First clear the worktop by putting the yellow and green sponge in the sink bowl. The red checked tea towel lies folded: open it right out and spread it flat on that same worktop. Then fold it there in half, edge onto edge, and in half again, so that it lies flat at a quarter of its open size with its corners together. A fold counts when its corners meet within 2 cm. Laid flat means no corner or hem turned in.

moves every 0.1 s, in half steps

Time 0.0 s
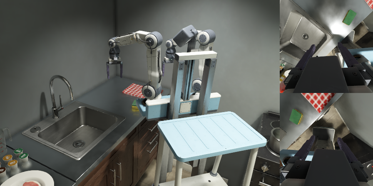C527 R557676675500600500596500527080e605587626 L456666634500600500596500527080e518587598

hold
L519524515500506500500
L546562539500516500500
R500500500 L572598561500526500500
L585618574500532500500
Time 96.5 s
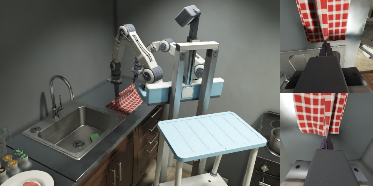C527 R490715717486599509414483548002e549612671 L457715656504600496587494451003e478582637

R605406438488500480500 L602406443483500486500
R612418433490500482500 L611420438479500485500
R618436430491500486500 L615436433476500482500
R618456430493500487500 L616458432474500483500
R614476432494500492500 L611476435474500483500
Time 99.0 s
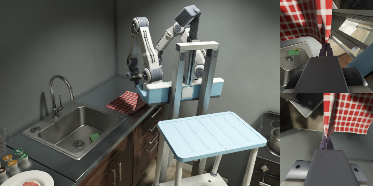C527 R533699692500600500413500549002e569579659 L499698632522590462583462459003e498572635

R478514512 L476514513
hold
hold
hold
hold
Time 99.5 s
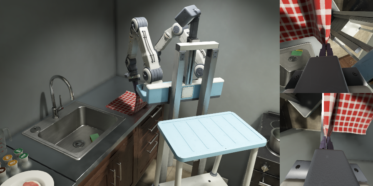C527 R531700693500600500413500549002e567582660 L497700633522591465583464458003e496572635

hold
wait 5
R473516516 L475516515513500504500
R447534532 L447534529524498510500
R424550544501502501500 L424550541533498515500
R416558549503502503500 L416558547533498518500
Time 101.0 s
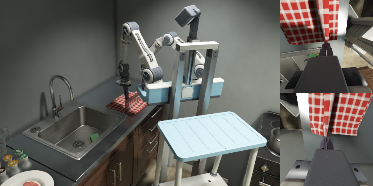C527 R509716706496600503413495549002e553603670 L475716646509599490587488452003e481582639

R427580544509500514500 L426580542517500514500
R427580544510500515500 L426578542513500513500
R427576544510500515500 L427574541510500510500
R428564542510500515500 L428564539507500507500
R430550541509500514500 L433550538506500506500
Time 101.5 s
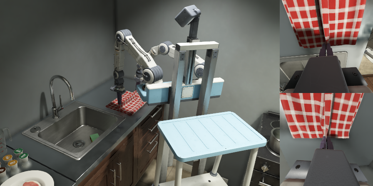C527 R494732715486599509414484548002e547622673 L461731654502600499587498451003e470596644

R434536539509500514500 L438536535
R441524535507500513500 L445524531
R457516525 L459516522
R475510515 L478510512
hold
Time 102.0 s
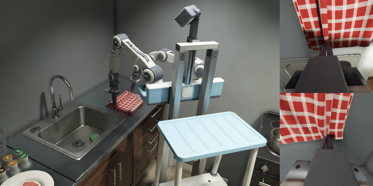C527 R484737721480597513415476548002e545635674 L451737659500600500587500451003e466602646

hold
hold
hold
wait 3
R486500506503498503500 L492502503
R472500512506498508500 L482504507
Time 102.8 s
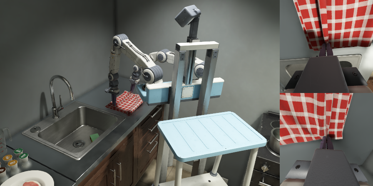C527 R483737721479597513415475547002e545636674 L450737660500600500587500451003e466603646

R461500515509496511500 L475506512500498500500
R455500518509496514500 L472506515
R455500518507496513500 L472506515
R456500519507496513500 L473506513499498501500
R468504513 L479506510
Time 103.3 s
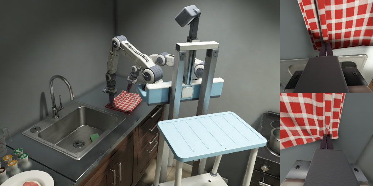C527 R474737725471594517417466544002e544642674 L445739662500600500588500452003e464605646

R482504507506498506500 L489506506
R492504503 L494506503
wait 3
L500500500
hold
hold
R497502497500498500500 L494504500501498501500
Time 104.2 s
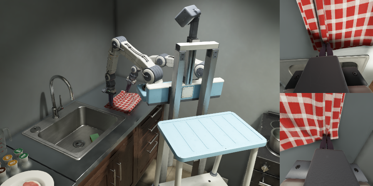C527 R473738725469593519417464542002e544644673 L444739663500600500588500453003e463607646

R493502493500496500500 L486510500501494501500
R489502492501494501500 L480514500501492501500
R487502490501494501500 L479516502501490499515
L477514503
R494500497501498501500 L477508506500496500524
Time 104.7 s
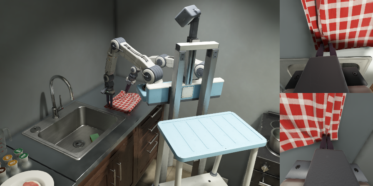C527 R471738724468593518416463540002e543645673 L441741663500600500590500457018e461609646

L476502510
L478498512
hold
L490498504
hold
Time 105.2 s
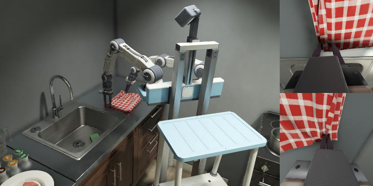C527 R471738724468593519416463539002e543645673 L437742665500600500590500457036e460611646

R500500500
hold
hold
L503480503
L504464510503500497492
L509456545508500494500
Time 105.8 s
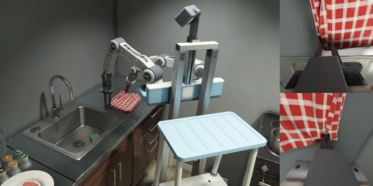C527 R471738724468593519416463539002e543645673 L437738666500600501590500457028e461609645

L515462585515498490490
L520472631524498487500
L526482662529498484496
L537494678534498483500
L548504683537498482500
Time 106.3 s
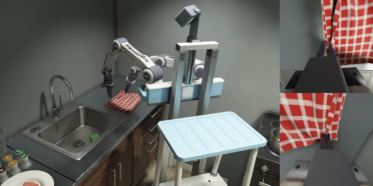C527 R471738724468593519416463539002e543645673 L442734692509598517591499458014e465610651

L558518676538498484500
L560528659537498485500
L547540615527500490500
L531544569517500494500
L515536531
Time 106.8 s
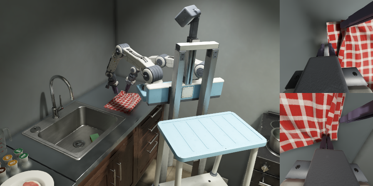C527 R471738724468593519416463539002e543645673 L450740716516593534591499459014e469623659

hold
hold
hold
hold
R490500502501498504500 L501504499
R482500505506496508500
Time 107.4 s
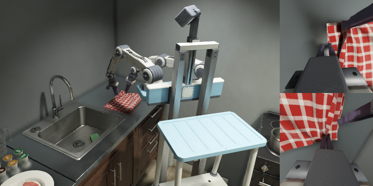C527 R471738724467593519416463539002e543645673 L451742718517592536591500459014e469625660

R469500509509496514500
R461498512512496517500
R456498513512496520500
R456498513513496518500
R469500509510496515500
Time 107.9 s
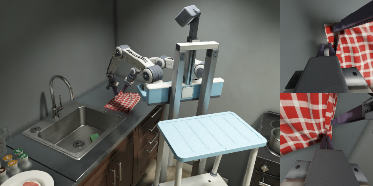C527 R464738726458587524419452534002e543648672 L451742718517592536591500459014e469625660

R480502506
hold
hold
hold
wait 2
R499506501501500501500
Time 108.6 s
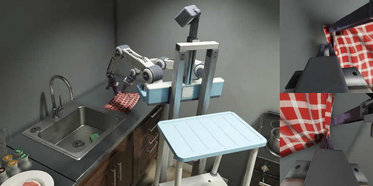C527 R461738727454585526421447532002e543650672 L451742718517592536591500459014e469625660

R496508501503498503512
R492506503506498506500
R489500503506498506514
R486494506507498507500
R487498504506498506500 L500504500
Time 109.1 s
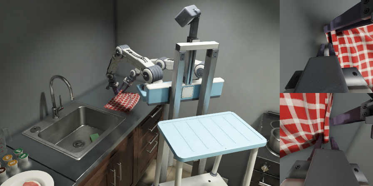C527 R460739727451583528422444529028e543651671 L451742718517592536591500459014e469625660

hold
R493498502503498503500
hold
hold
hold
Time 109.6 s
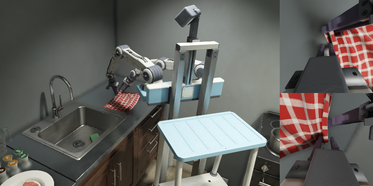C527 R458738728449581529423442527028e542651671 L451742718517592536591500459014e469625660

hold
L489474495497500503506
R499500501501500501497 L477448483493500504500
R497500506501502504500 L464442454489498506500
R496500510502504507500 L459456421482498507500
R495500514503506508500 L455478397479496507500
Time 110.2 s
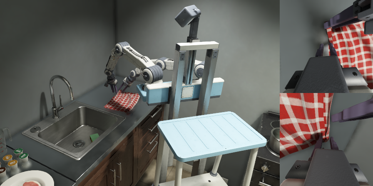C527 R458738728448580530424441527025e543651671 L447735712514594531591500459020e468618657

R493500518504506510497 L454486386476496507500
R493498518504506510495 L453490382476496507500
R495498517504506510490 L454492380475496509500
R500486511501504504500 L457496378475496509500
R506474506499502499510 L463500375478498509500
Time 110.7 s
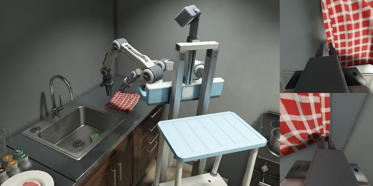C527 R457738731445576533429436529012e543653672 L438733690508598516592499462020e464611650

R511462503497500494500 L467504373479498510500
R516460498494500492500 L468506372480498512500
R517458497494500492500 L470506373480498512500
R516460498494500492500 L471506380482498510500
L480508411
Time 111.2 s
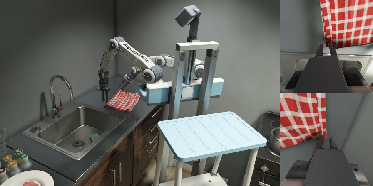C527 R459730731448579531426440531022e543643673 L432734665501600503593500463020e460606641

R507490498 L488508449
L494506480496500501500
R503504500
hold
hold
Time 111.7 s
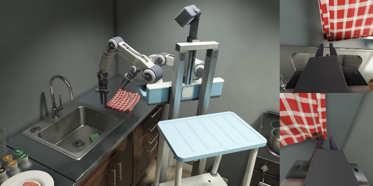C527 R460729731449580531425441531022e543642673 L430735658500600500593500464020e458606639

R500500500
hold
R500498500499502499506 L500504500
R504488501497504500500 L500516500501500501500
R507474504493510502506 L500532500503500503500
R510464507490512502500 L501544499504500504500
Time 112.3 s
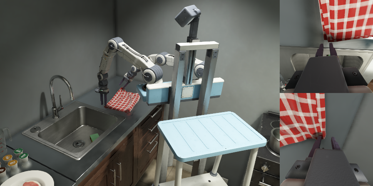C527 R461728732450581530426442533034e543640673 L430737659499600500593501464020e458608640

R511460508490514502500 L501548499503500506500
R509472506 L501536499
hold
R503494500497504500500
hold
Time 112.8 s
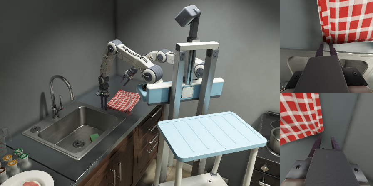C527 R462723733451582530429443541034e544636674 L430743658497600502593504464020e456612641

hold
R499498501500500500500
hold
hold
L492504503
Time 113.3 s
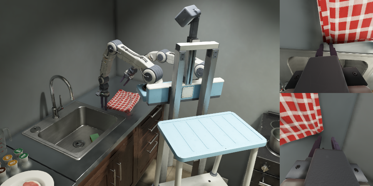C527 R462722733451582530429443541034e544636674 L430743658497600502593503464020e456612641

L485504507
L476504510
L475504512
L480504509
hold
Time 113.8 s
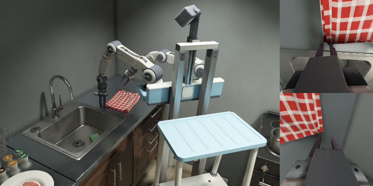C527 R462723733451582530429443541034e544636674 L427743660497600502593503464020e455613641

hold
hold
hold
L500498500499508499504
L501492499499516496511
L507490498499530496500
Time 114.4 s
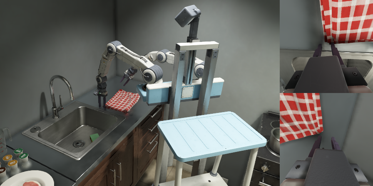C527 R462723733451582530429443541034e544636674 L426743660498600501592502461031e455614641

L513488501497542497504
L516494504499548499500
L516500507499548499500
L510510504500534500500
L506516503500520500500
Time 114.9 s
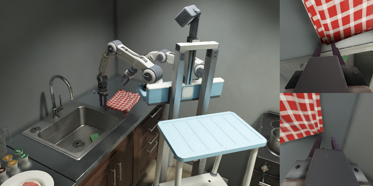C527 R462723733451582530429443541034e544636674 L428742661500600500577500437035e456613641

hold
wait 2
R500502500
hold
hold
L503498497500494500500
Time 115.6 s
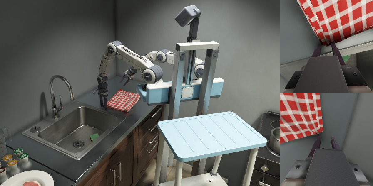C527 R462723733451582530429443541034e544636674 L429743661500600500575500434035e456614642

L506494494500488500500
L508494494500482500500
L508496494500482500500
L506504494500486500500
L503510497
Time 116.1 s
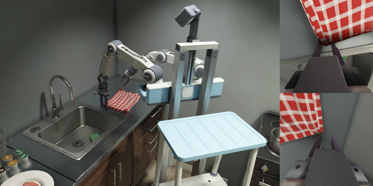C527 R462723733451582530429443541034e544636674 L430742660500600500581500441035e456613642

L501510499
hold
hold
L499506501500500500495
L497506503500500500490
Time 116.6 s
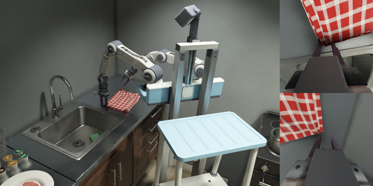C527 R462723733451582530429443541034e544636674 L430743660500600500582500442026e456613642

L496506504499500501490
L494506503499500501497
L493506504
hold
L494506503
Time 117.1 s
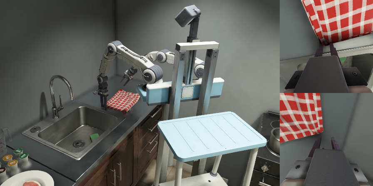C527 R462723733451582530429443541034e544636674 L429743661500600500582499442023e456614642

hold
hold
hold
L496486499501500501504
L493466496501498501500
L496458499501482501500
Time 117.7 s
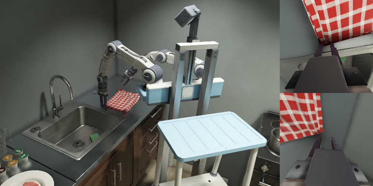C527 R462723733451582530429443541034e544636674 L429742661500600500582500442027e456613641

L503462503500464500497
L511476508500444500500
L516486512500432500500
L519490515500426500500
L520490517500422500500
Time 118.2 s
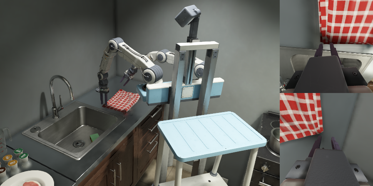C527 R462723733451582530429443541034e544636674 L430736662500600500596500473024e459608641

L520492517500422500500
L520492514500426500500
L513498510500446500500
L509502506500468500500
L503504503
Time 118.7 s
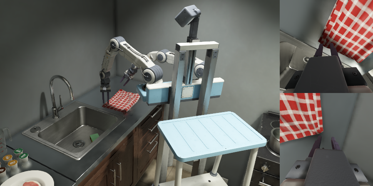C527 R462723733451582530429443541034e544636674 L433735664500600500599500516024e461607643

hold
hold
hold
L500508500500500500495
L500516503500500500490
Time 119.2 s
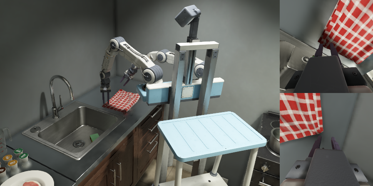C527 R462723733451582530429443541034e544636674 L434736665500600500598500518015e461607644

L500524503
L500526503500500500494
L499522501
L500516500500500500493
L500512500
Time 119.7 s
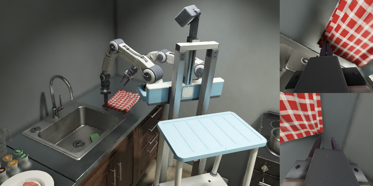C527 R462723733451582530429443541034e544636674 L433741665500600500598500518001e460611645

L500508500
L500506500
hold
L500504500
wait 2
L517474503501500490500
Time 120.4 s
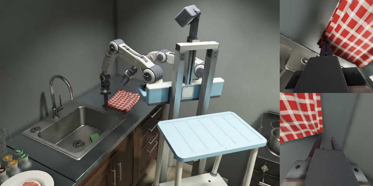C527 R462723733451582530429443541034e544636674 L433741665500600500598500518001e459612645

L535446504503500480500
L564434506505504469500
L584446509506508462500
L598480511506510459500
L596512513506510462500
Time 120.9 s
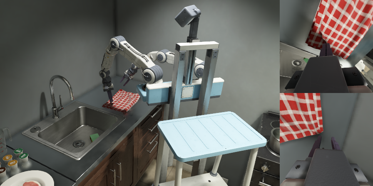C527 R462723733451582530429443541034e544636674 L445732666518598502597482515001e461605643

L582538510507508467500
L560550508504504476500
L535542504504502484500
L518528501
hold
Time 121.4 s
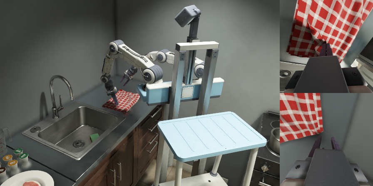C527 R462723733451582530429443541034e544636674 L456740668534594504593466511001e459613646

hold
hold
hold
L483470500497500509500
L465444496496500516500
L442428497495500523500
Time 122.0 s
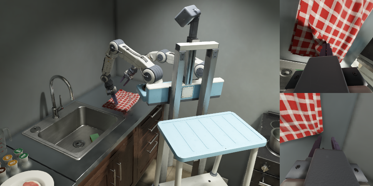C527 R462723733451582530429443541034e544636674 L455739668532595504594467511001e460611645

L428436491495498523500
L414458491496498518500
L408480489497496514500
L412510490499496504500
L421536490499496499500
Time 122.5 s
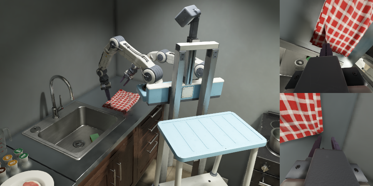C527 R462723733451582530429443541034e544636674 L439729666520598502597480514001e459606641

L439552491500496494500
L456556494500498492500
L476542496
L487526499501500496500
L494512500
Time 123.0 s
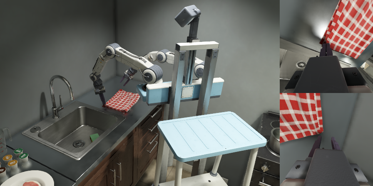C527 R462723733451582530429443541034e544636674 L430738665524597502596476515001e453618640

hold
hold
hold
hold
R518500493496500493496 L500502500500500500511
R538500484491500486488 L500504500500500500518
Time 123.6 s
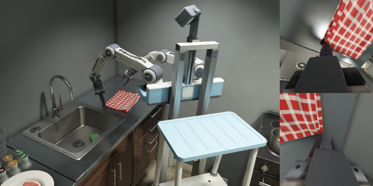C527 R462723733452582529429443541031e544636674 L430739665524597502596476515004e452619639

R566502472487500476500
R589506463484500471493 L500502500500500500507
R603510457483500466500 L500500500
R610510453480500464493 L500496500
R612516453478500462500 L501480501500502506500
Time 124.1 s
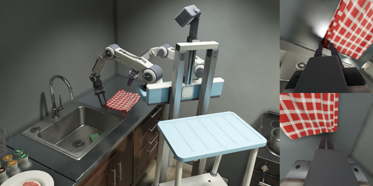C527 R478724726468592521420462546006e546625674 L430739665524597502596476515026e452619639

R614520452477500461493 L504464504500506511504
R615524450477500461500 L506450508500508517500
R611522452477500464500 L506446508500510520500
R580516463483500472500 L504456507
R548504479 L503470503
